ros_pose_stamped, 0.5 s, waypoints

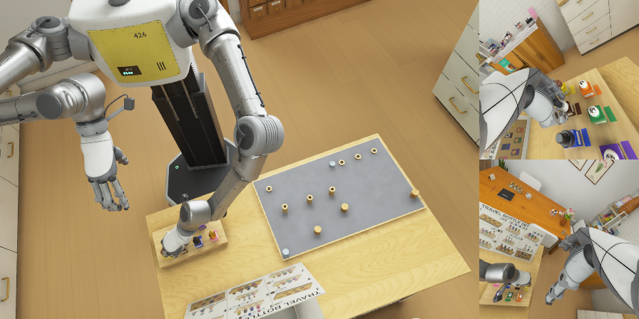R 562 11 548, 0 0 -100, 100 0 0, 104, tips 9 -10 133, 25 112 135, 7 113 135, -11 113 131. L 589 17 85, -1 0 -100, -48 88 0, 29, tips 15 -28 134, 25 -73 136, 7 -73 135, -11 -45 66. Base. Camera 951 366 1253, -51 -9 -86, 5 99 -13
right_pose: {position: {x: 0.5620, y: 0.0109, z: 0.5479}, orientation: {x: -0.707, y: -0.707, z: 0.001, w: 0.000}}
right_gripper: {position: 0.1037}
right_thumb: {thumb_x: 0.0088, thumb_y: -0.0100, thumb_z: 0.1331}
right_index: {index_x: 0.0249, index_y: 0.1122, index_z: 0.1349}
right_middle: {middle_x: 0.0065, middle_y: 0.1127, middle_z: 0.1353}
right_ring: {ring_x: -0.0114, ring_y: 0.1131, ring_z: 0.1313}
left_pose: {position: {x: 0.5885, y: 0.0170, z: 0.0850}, orientation: {x: 0.248, y: -0.969, z: -0.001, w: 0.005}}
left_gripper: {position: 0.0289}
left_thumb: {thumb_x: 0.0148, thumb_y: -0.0278, thumb_z: 0.1341}
left_index: {index_x: 0.0253, index_y: -0.0728, index_z: 0.1359}
left_middle: {middle_x: 0.0068, middle_y: -0.0731, middle_z: 0.1352}
left_ring: {ring_x: -0.0108, ring_y: -0.0453, ring_z: 0.0662}
base: {forward: 0.0000, left: 0.0000, turn_left: 0.000}

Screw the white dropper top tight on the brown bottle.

right_pose: {position: {x: 0.5622, y: 0.0103, z: 0.5477}, orientation: {x: -0.707, y: -0.707, z: 0.002, w: 0.000}}
left_pose: {position: {x: 0.5883, y: 0.0166, z: 0.0865}, orientation: {x: 0.733, y: -0.680, z: 0.003, w: -0.001}}
left_gripper: {position: 0.0278}
left_thumb: {thumb_x: 0.0148, thumb_y: -0.0289, thumb_z: 0.1342}
left_index: {index_x: 0.0252, index_y: -0.0726, index_z: 0.1359}
left_middle: {middle_x: 0.0068, middle_y: -0.0725, middle_z: 0.1351}
left_ring: {ring_x: -0.0108, ring_y: -0.0433, ring_z: 0.0702}
base: {forward: 0.0000, left: -0.0001, turn_left: 0.000}
